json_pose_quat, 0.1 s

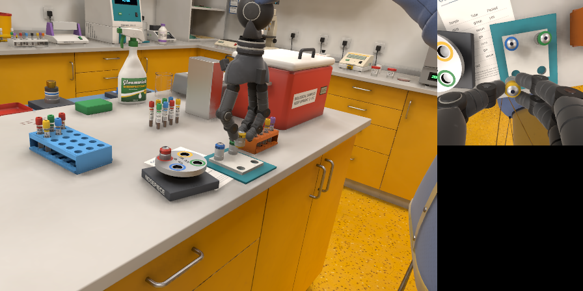R 555 -113 109, 0 0 -100, -46 -89 0, 13, tips 0 -18 176, 15 17 178, -15 18 178. Base. Camera 298 658 380, 34 -87 -36, -91 -40 10
{"arm": {"position": [0.555, -0.113, 0.109], "rotation": [0.001, -0.971, 0.239, 0.003], "gripper": 0.013, "thumb": [0.000, -0.018, 0.176], "index": [0.015, 0.017, 0.178], "middle": [-0.015, 0.018, 0.178]}, "base": [0.000, 0.000, 0.000]}

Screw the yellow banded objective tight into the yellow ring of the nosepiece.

{"arm": {"position": [0.575, -0.093, 0.129], "rotation": [-0.004, -0.999, 0.054, 0.005], "gripper": 0.000, "thumb": [0.000, -0.003, 0.170], "index": [0.015, 0.005, 0.174], "middle": [-0.015, 0.005, 0.174]}}
